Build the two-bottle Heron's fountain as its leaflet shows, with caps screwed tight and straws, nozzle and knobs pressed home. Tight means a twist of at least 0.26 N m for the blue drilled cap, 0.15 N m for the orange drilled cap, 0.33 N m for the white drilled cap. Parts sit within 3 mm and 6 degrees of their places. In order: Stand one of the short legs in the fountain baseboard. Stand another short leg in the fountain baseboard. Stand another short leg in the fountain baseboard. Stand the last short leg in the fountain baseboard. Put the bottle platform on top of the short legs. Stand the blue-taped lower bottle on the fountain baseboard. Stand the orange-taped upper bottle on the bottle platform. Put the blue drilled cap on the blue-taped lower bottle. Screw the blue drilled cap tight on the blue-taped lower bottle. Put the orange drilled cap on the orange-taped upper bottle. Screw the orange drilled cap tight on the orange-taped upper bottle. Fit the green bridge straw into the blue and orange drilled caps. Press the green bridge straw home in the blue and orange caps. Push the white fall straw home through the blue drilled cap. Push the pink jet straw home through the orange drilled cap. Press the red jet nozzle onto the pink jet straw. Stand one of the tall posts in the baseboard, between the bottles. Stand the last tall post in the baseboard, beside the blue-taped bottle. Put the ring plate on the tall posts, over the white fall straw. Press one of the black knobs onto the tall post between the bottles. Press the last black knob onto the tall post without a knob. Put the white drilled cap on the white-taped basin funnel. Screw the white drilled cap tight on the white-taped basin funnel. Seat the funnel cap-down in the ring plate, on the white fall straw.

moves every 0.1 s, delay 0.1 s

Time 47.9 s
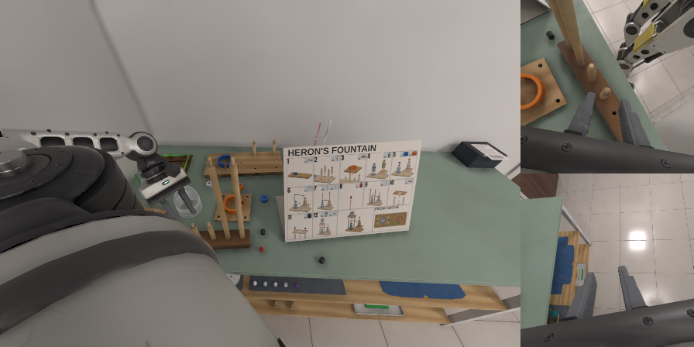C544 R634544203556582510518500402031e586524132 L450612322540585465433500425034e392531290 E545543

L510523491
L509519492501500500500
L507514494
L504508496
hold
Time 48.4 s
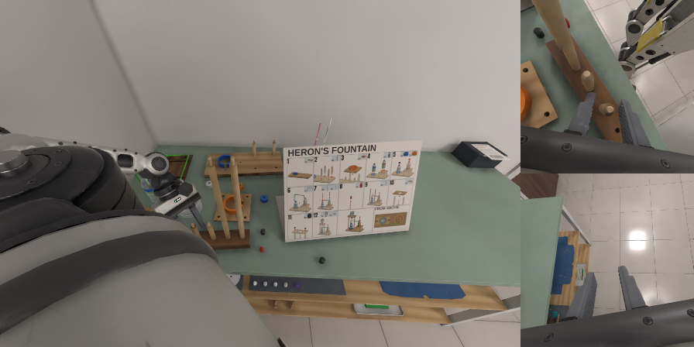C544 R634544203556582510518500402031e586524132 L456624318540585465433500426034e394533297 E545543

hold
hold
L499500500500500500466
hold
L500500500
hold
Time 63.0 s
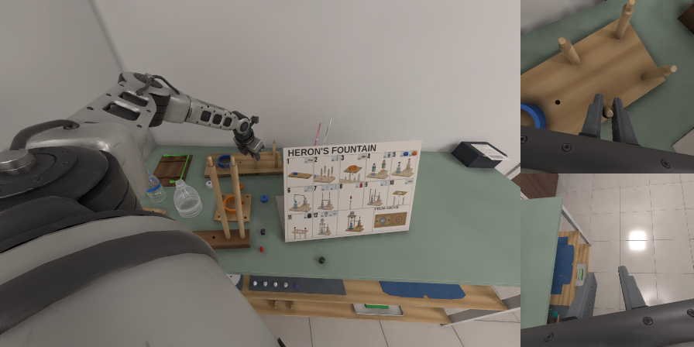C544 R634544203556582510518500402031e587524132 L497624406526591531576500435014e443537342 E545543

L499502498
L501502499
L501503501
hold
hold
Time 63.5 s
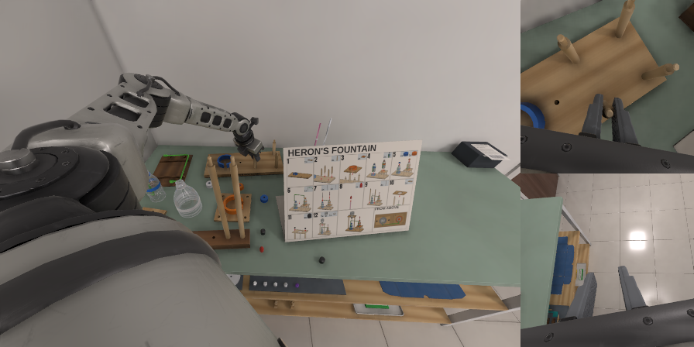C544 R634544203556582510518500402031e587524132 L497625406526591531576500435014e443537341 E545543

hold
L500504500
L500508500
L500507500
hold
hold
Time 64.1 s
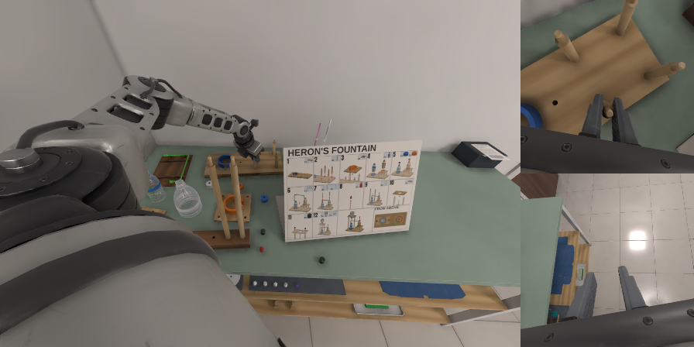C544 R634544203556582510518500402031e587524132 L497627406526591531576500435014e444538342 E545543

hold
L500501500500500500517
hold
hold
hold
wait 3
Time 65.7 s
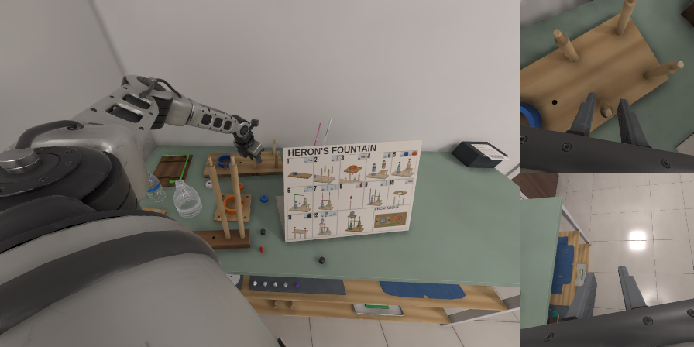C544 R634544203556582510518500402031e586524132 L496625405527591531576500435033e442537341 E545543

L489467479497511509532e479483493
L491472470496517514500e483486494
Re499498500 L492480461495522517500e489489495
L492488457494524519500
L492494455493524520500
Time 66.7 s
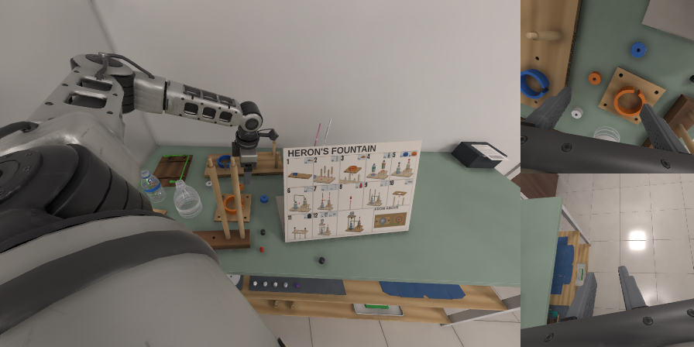C544 R634545203556582510518500402031e586524132 L487611367486598511511512401096e433529338 E545543

Re500500500 L490525469494522518500e521514508
L490526480496518514500e518514506
L490523491497512509500
L494514497498506505500
L498505499
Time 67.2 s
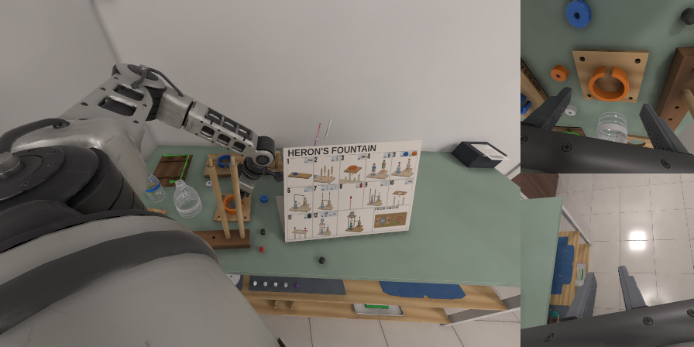C544 R634544203556582510518500402031e586524132 L482623353462592511473501404096e443534342 E545543

hold
hold
L497510501
L494520502501499499500
L491525502
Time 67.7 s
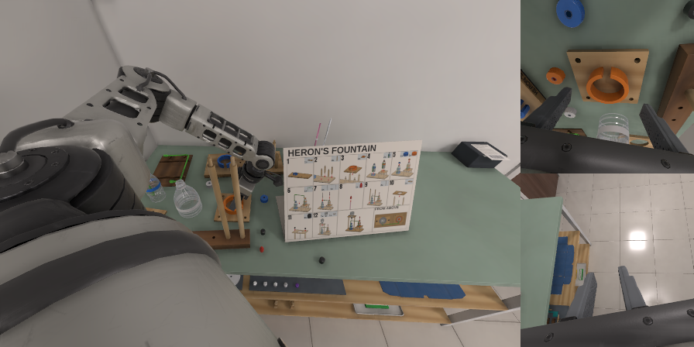C544 R634544203556582510518500402031e586524132 L481626353461591511471500404096e444535342 E545543

L490524503500500500500e498514498
L491520503
L493515502
L497508501
hold
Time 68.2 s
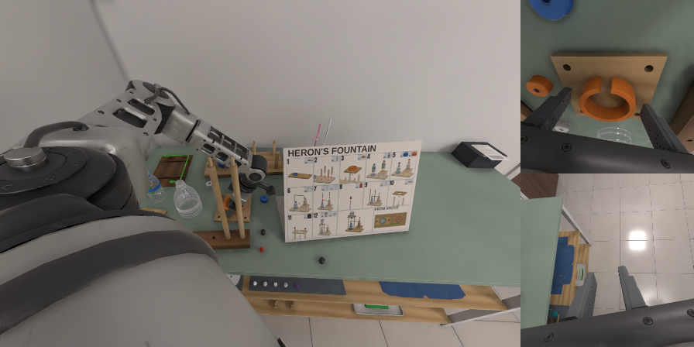C544 R634545203556582510518500402031e586524132 L476638354461591512472500404096e444541341 E545543

hold
L500500500500500500460
L500500500500500500460
L500500500500500500460
L500500500500500500490
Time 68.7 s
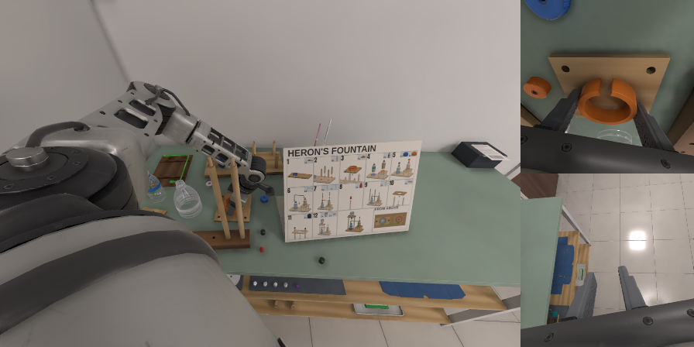C544 R634545203556582510518500402031e586524132 L476639354461591512472500404073e444541341 E545543

L500498500500500500490
L500489500500502500490
L502478501500506500500
L505467505500515500500
L509459510500523500500
L514458520500527500500
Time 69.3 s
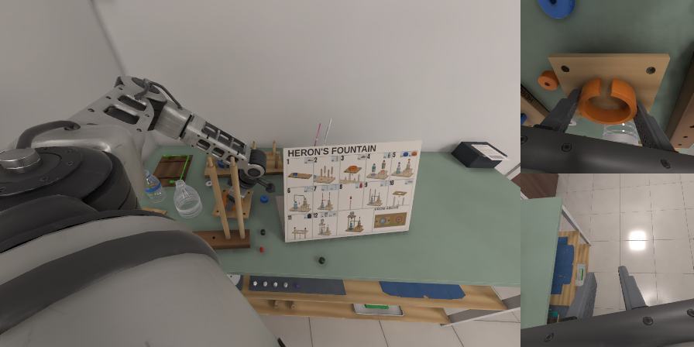C544 R634545203556582510518500402031e586524132 L477630355463591516461500408073e439538340 E545543

L518461529500528501500
L520468537500527501500
L521474542500527500500e503490502
Re501502501 L522480545500526500500e507490504
L522484547501525500500e511493504
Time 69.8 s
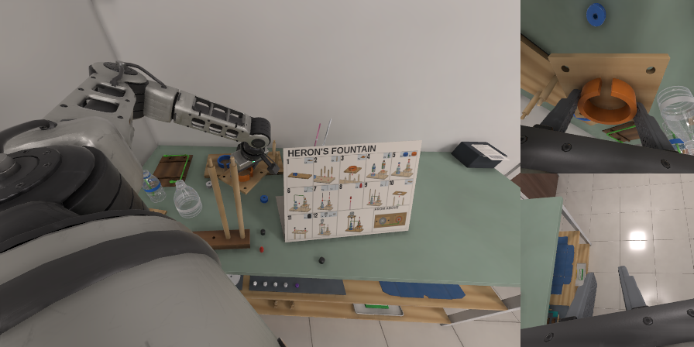C544 R634545203556582510518500402031e586524132 L486611372475591532420500440073e436531339 E545543

L522488548501525500500
L522491549500525500500
L521496549500524500500
L521499548500523500500
L520503546501522500500
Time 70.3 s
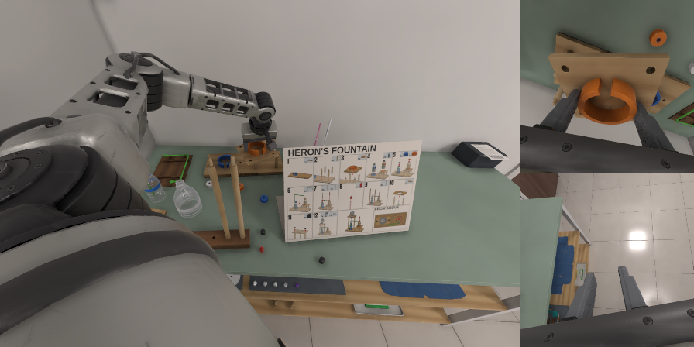C544 R634544203556582510518500402031e586524132 L498604398492592539402500482073e445529342 E545543

L518508542501521499500
L512514530501517499500
L507516516501512500500
L503511506500506500500
hold
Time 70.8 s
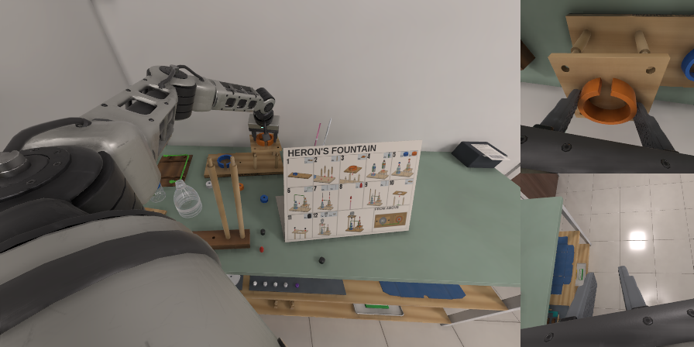C544 R634544203556582510518500402031e586524132 L506609417506591541401500516073e457535344 E545543

L500501500500500500500
hold
hold
L499501499501500500500
L499502499
L499503500501500499500
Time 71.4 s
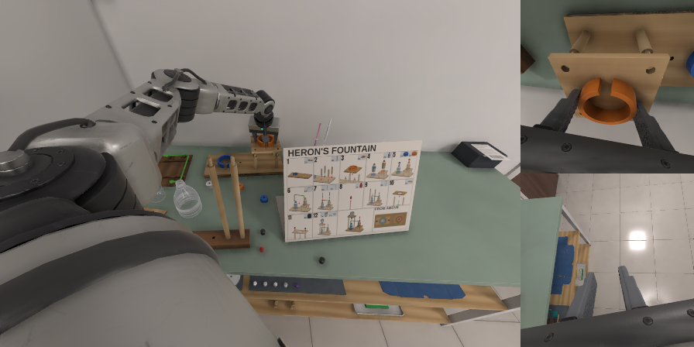C544 R634544203556582510518500402031e586524132 L506611417507591541402500518073e458536344 E545543

L500504500e501497500
L500505499e503498501
L501504500e502503500
L500506500e502505500
L500506500e502503500
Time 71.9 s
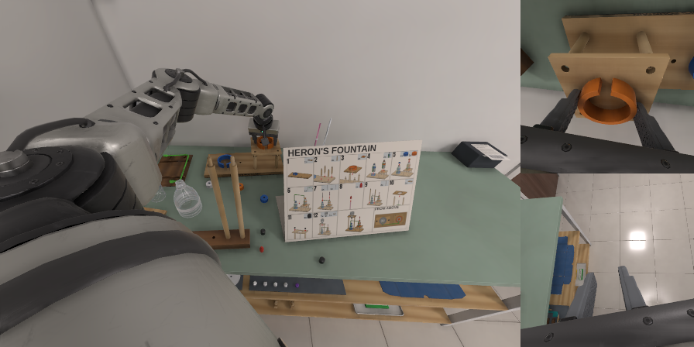C544 R634545203556582510518500402031e586524132 L506613417508591541402500518073e458536344 E545543

L500504499e501500500
Le500499500
L500499500
hold
hold
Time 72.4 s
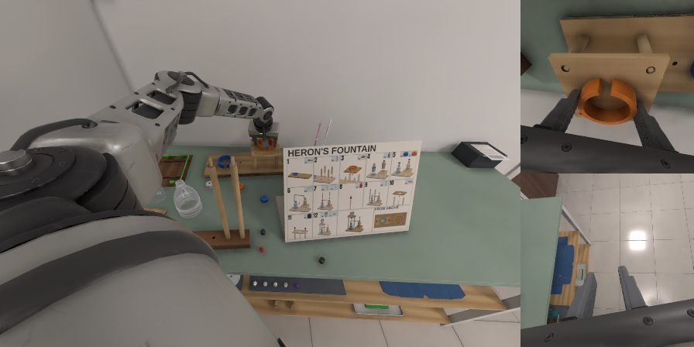C544 R634545203556582510518500402031e586524132 L506615417508591541402500518073e459537344 E545543

hold
L500504500
L500508500
L500507500
hold
hold
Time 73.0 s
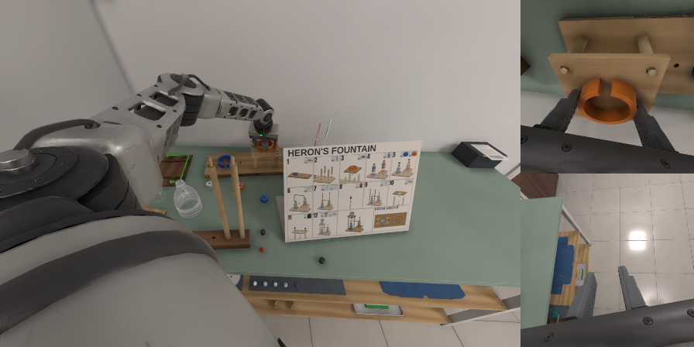C544 R634545203556582510518500402031e586524132 L506617417508591541402500518073e459538344 E545543

hold
L500503500500500500517
hold
hold
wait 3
L499501500
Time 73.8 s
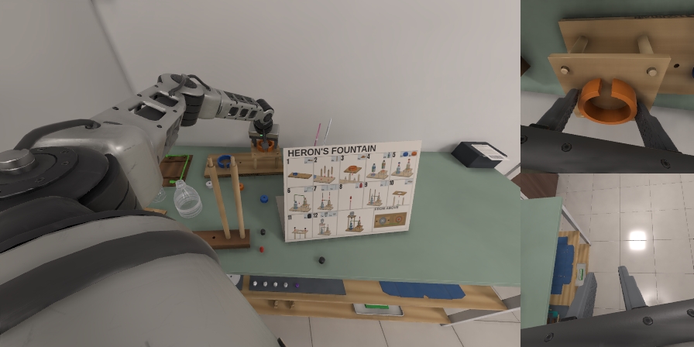C544 R634545203556582510518500402031e586524132 L506617417508591541402500518090e460538344 E545543

hold
hold
hold
L499486494
L495473488499499500500
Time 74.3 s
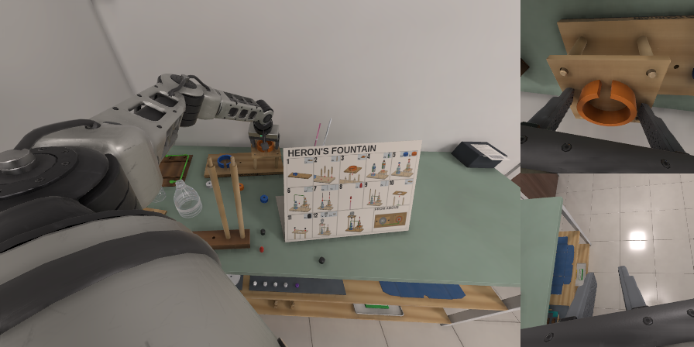C544 R634545203556582510518500402031e586524132 L506617417508591541402500518090e459538344 E545543

L481471482496492498500
L467477479493486497500
L457483478491484496500
L453487479491484496500
L452490479492485497500
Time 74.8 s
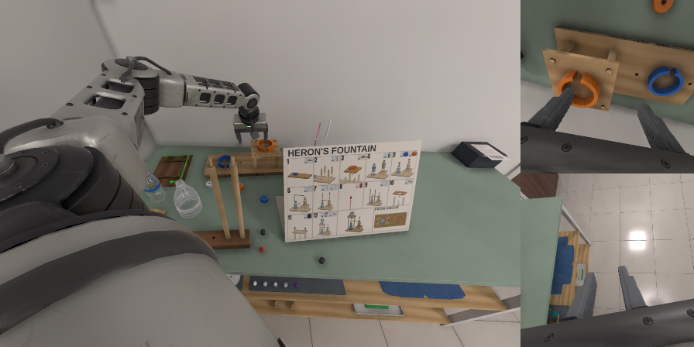C544 R634545203556582510518500402031e586524132 L491604406505594533400506498090e441531341 E545543

L452491479492485497500
L451491480492485496500
L451491480492486496500
L451492480492486497500
L451492481493486497500
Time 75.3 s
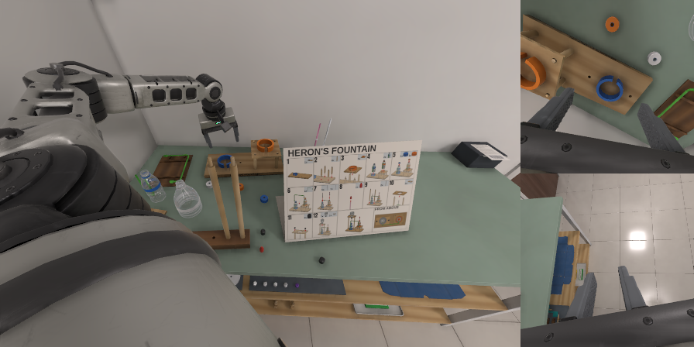C544 R634545203556582510518500402031e586524132 L464598395504598521405511470090e419531330 E545543

L451492481493486497500
L452492480492486497500e477508474
L452493480492486497500e479510474
L452494481492486497500e482511475
L452494481492485497500e485507478
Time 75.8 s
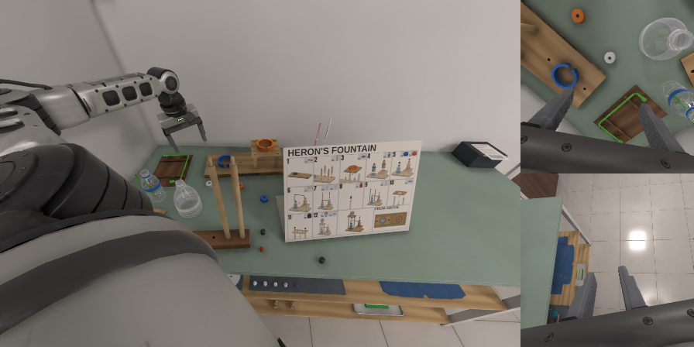C544 R634544203556582510518500402031e586524132 L437594384506599509418510444090e405535316 E545543

L452494480492485497500e487505479
L452494480493486497500e488505479
L452495481493486497500e491504483
L453497480492485497500
L456500481492485496500
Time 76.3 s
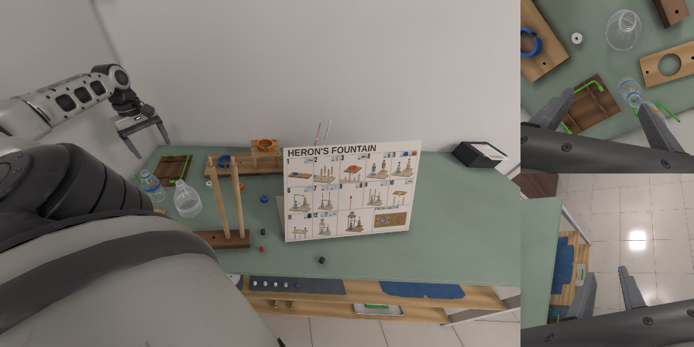C544 R634545203556582510518500402031e586524132 L411591373512599497437506423090e398538304 E545543

L467509484493487497500
L481515489494489498500
L492511495
L498503499499498500500
hold
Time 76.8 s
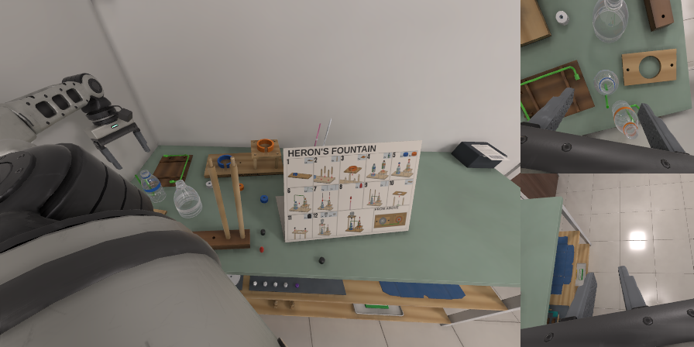C544 R634545203556582510518500402031e586524132 L398595367518598490453500412090e396539301 E545543

hold
L501500500500500500460
hold
hold
hold
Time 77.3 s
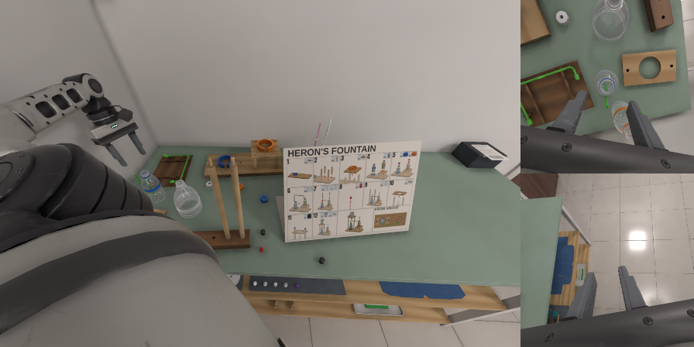C544 R634545203556582510518500402031e586524132 L399595367518598490453500411050e396539301 E545543

L500502500
L502511499500501500500
L505520498
L506525498
L505526498e501509498
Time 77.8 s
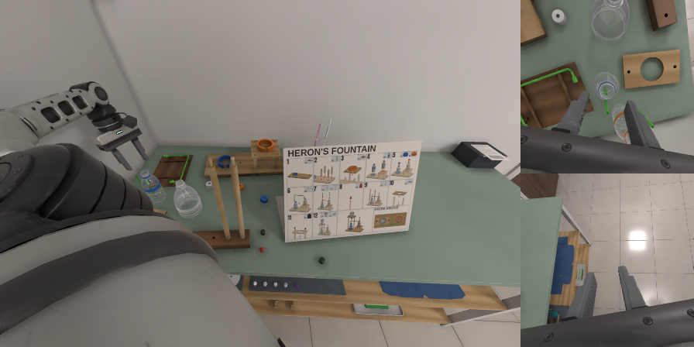C544 R634545203556582510518500402031e586524132 L400601366518598490453500412050e396540301 E545543

L504522498e501509499
L503517498e500503498
L502509499e500501499
hold
hold
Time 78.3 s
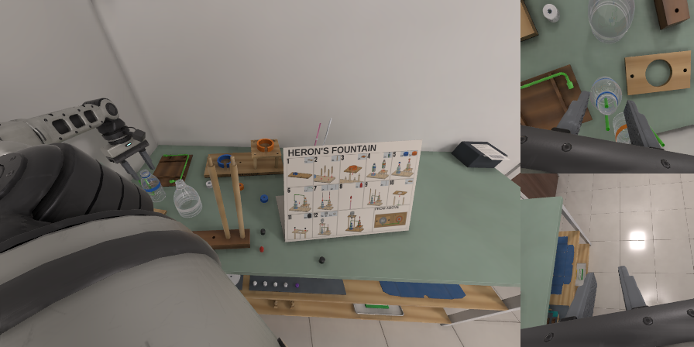C544 R634544203556582510518500402031e586524132 L402610365518598490453500412050e396542301 E545543

hold
L500500500500501500497
hold
L500500500500500500497
hold
L500500500500500500497
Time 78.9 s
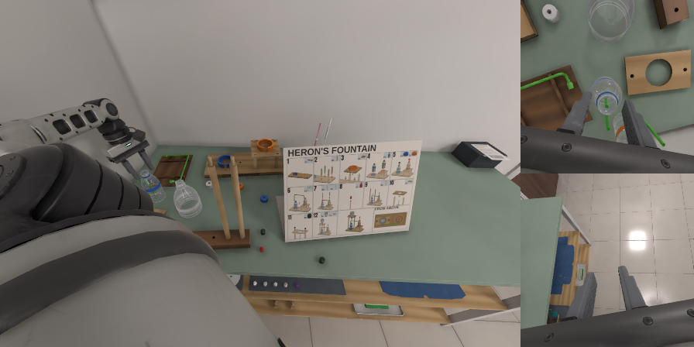C544 R634544203556582510518500402031e586524132 L402610365518598490452500412044e396542301 E545543

hold
L500500500500500500497
hold
L500500500500500500497
hold
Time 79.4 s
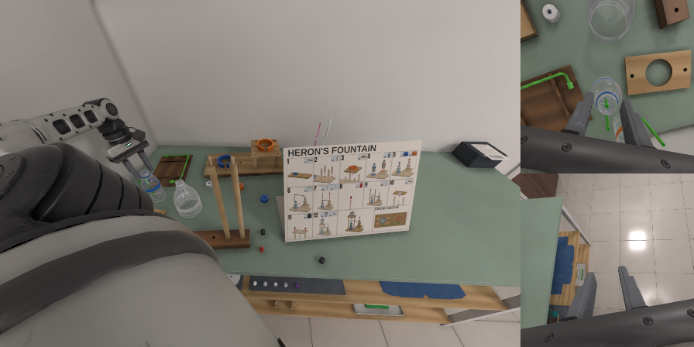C544 R634544203556582510518500402031e586524132 L402610365518598490452500412038e396542301 E545543

L500500500500500500497
hold
L500500500500500500497
hold
L500500500500500500497
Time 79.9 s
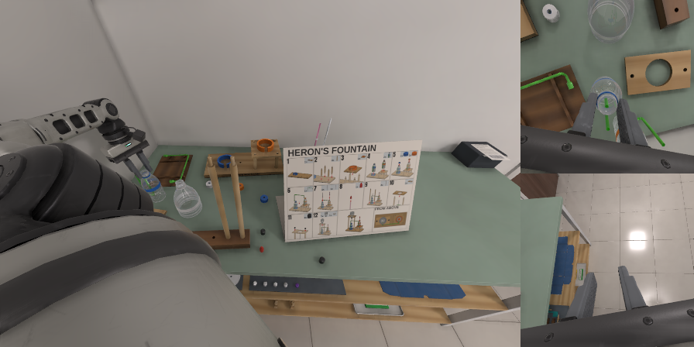C544 R634544203556582510518500402031e586524132 L402610365518598490452500412029e396542301 E545543

hold
L500500500500500500497
hold
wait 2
L501494500500498500497
L501484501500496500500
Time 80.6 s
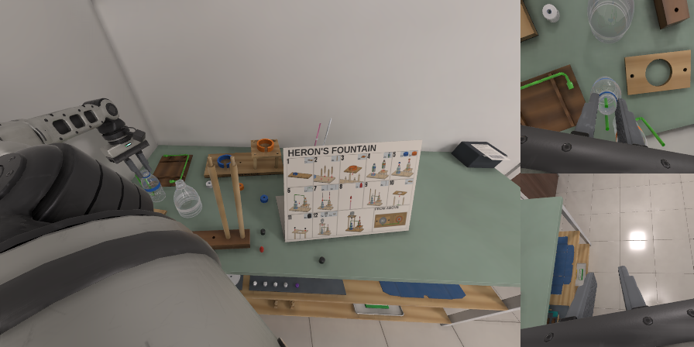C544 R634544203556582510518500402031e586524132 L402610365518598490453500412024e396542301 E545543

L507477506500489500500
L518473514500478500500
L529473523500471500500
L536476528500468500500
L540479531500467500500
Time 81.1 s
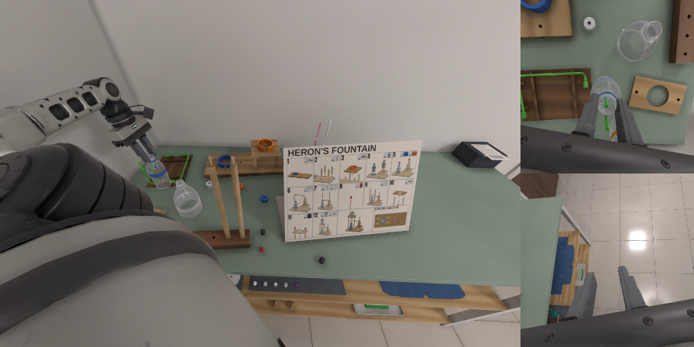C544 R634544203556582510518500402031e586524132 L411597373520598497487500401023e397540302 E545543

L541482533500466500500
L542486534500466500500
L542490534500467500500
L542493534500466500500
L542496533501466500500
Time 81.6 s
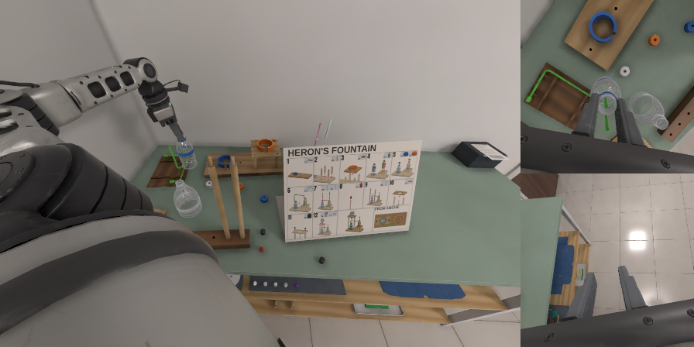C544 R634544203556582510518500402031e586524132 L434589391518598510548500412023e404535315 E545543

L542499533501466500500
L541503533500466499500
L538508531500467499500e538491529
L534514528501468500500e539492526
L525517521501473500500e532497518
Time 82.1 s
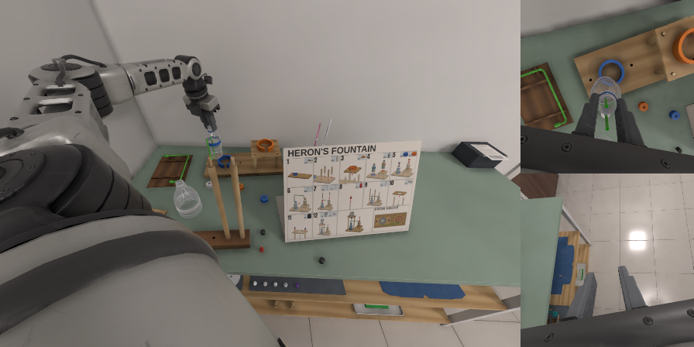C544 R634545203556582510518500402031e586524132 L456591409509598518591500458023e421530332 E545543

L513519511500482500500e521502511
L504515504500490500500e509503504
L500507501501496500500e502500501
hold
hold
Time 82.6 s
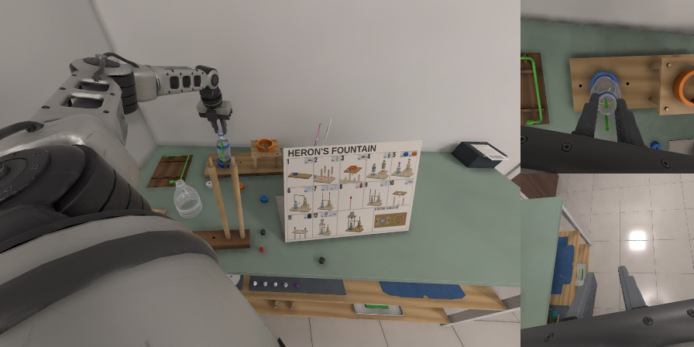C544 R634545203556582510518500402031e586524132 L462598414504598521598500481023e432530338 E545543

L500500500500500500500
L500501500
L500503500500499500500
L500505500
L500506500499499500500
L500506500
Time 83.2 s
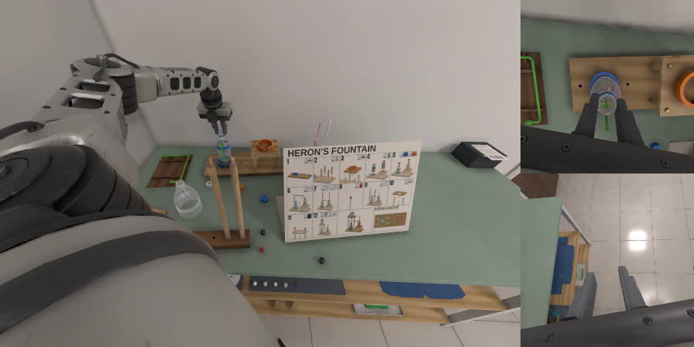C544 R634545203556582510518500402031e586524132 L461599414504598521598500482023e432530338 E545543

L500507500
L499506500
hold
hold
L500500500
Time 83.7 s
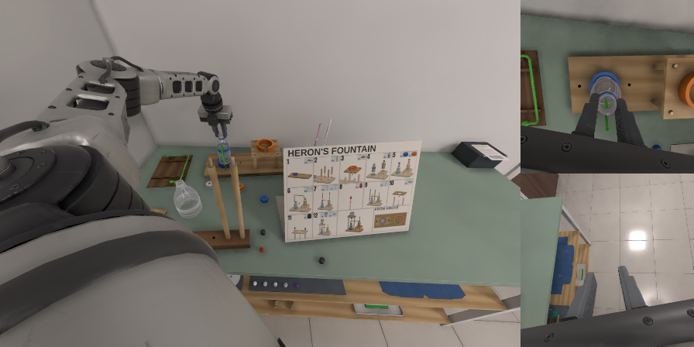C544 R634545203556582510518500402031e586524132 L461602414504598520599500483023e433531338 E545543

hold
L500503500
L500507500
L500509500
L501508500
L501505500
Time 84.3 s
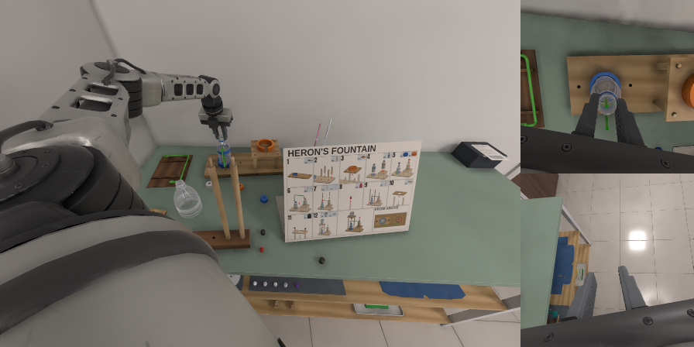C544 R634545203556582510518500402031e586524132 L461605414504598520599500483023e434531338 E545543

L500502500
hold
hold
L500501500500500500519
hold
L500500500
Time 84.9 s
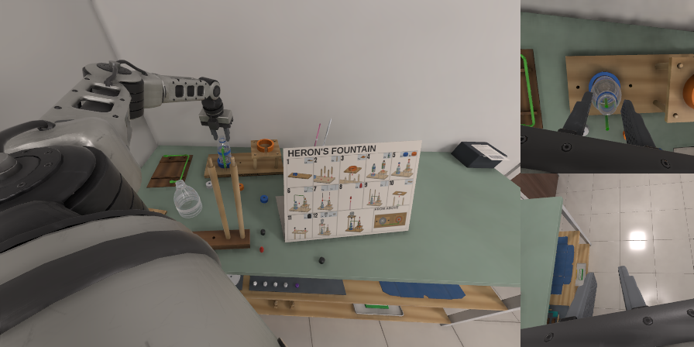C544 R634545203556582510518500402031e586524132 L461606414504598520599500483042e434532339 E545543

hold
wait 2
L499487495
L499474488
L500475475
L500483464
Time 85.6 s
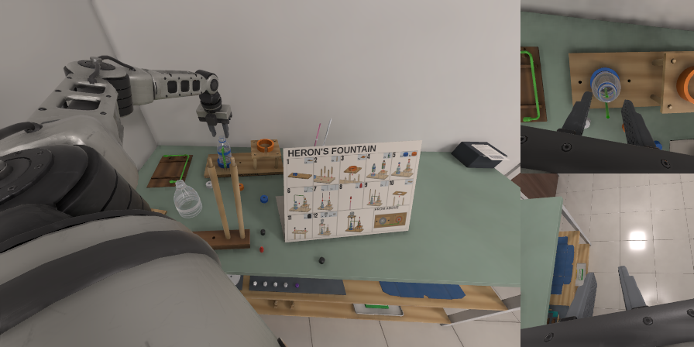C544 R634545203556582510518500402031e586524132 L461599410504598520599500483042e430530337 E545543

L500490464
L501494470500500500500
L501497483
hold
hold
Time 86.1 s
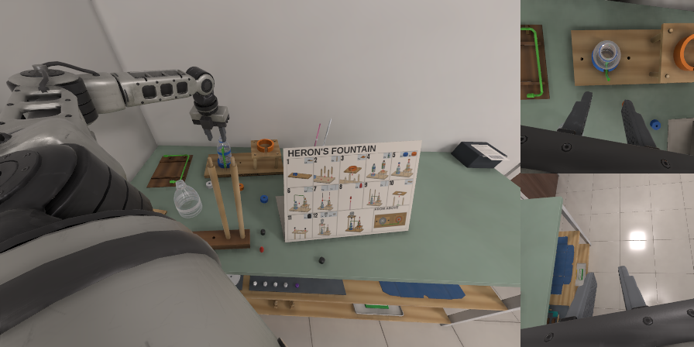C544 R634545203556582510518500402031e586524132 L461595395504598521599500483042e416531328 E545543

L500501500
B500500501
B500500511
B500500528
R500500501 L499500500 B500500544
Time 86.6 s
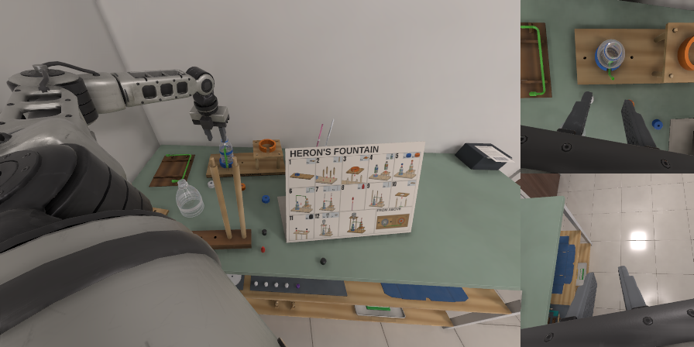C544 R634545203556582510518500402031e585524131 L461595395504598520599500483042e417531329 E545543

L498500500 B500500552
R500500501 L499500500 B500500551
B500500540
L501500500 B500500522
R500500499
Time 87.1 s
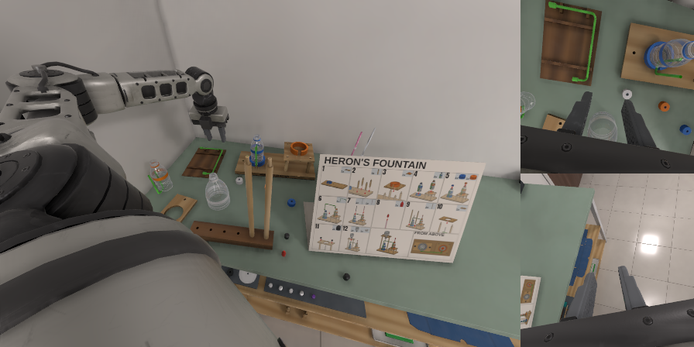C544 R634545203556582510518500402031e586524131 L461595395504598520599500483042e417531328 E545543

R500500498 L502500500
hold
hold
hold
L489499494503498500508
